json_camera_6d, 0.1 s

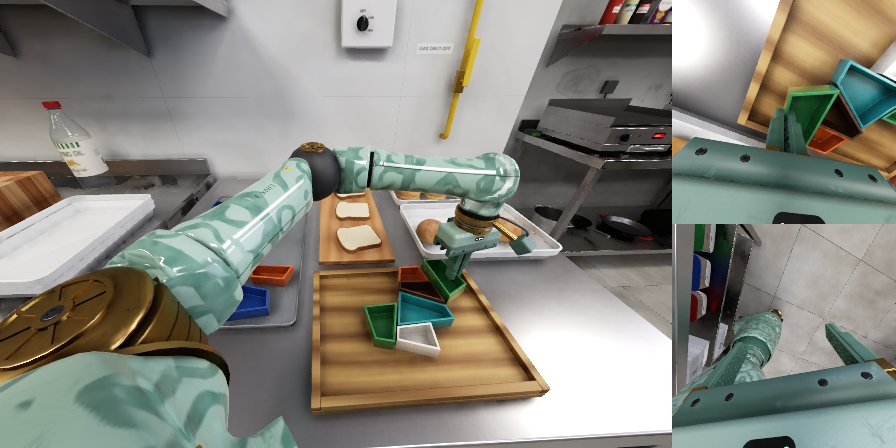R 398 282 -34, 0 83 56, 63 43 -64, 110. L 250 102 503, -1 83 55, -96 15 -24, 3. Base. Head 50 34. Camera 1302, 0 -83 -56
{"right": {"position": [0.398, 0.282, -0.034], "rotation": [0.773, -0.355, 0.525, 0.634, 0.431, -0.642], "gripper": 0.110}, "left": {"position": [0.250, 0.102, 0.503], "rotation": [0.285, 0.531, -0.798, -0.959, 0.151, -0.242], "gripper": 0.003}, "base": [0.000, 0.000, 0.000], "head": [0.878, 0.592]}

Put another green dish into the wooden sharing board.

{"right": {"position": [0.397, 0.282, -0.034], "rotation": [0.773, -0.355, 0.525, 0.634, 0.431, -0.642], "gripper": 0.110}, "left": {"position": [0.249, 0.106, 0.506], "rotation": [0.285, 0.530, -0.798, -0.958, 0.150, -0.243], "gripper": 0.000}, "base": [0.000, 0.000, 0.000], "head": [0.877, 0.593]}
